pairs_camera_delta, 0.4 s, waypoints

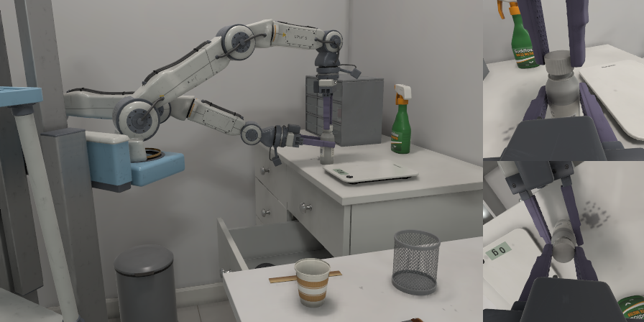R 264 -111 1333, 4 97 24, 36 -24 90, 29. L 271 -56 1347, 99 12 5, 2 25 -97, 40. Camera 692, -3 -97 -24

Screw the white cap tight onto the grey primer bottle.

R: position x=+1 y=+3 z=+1 rotation rx=+2.2 ry=+52.7 rz=+13.4 grip=-9 | L: position x=+0 y=+0 z=+0 rotation rx=-0.1 ry=+0.0 rz=+0.3 grip=-10
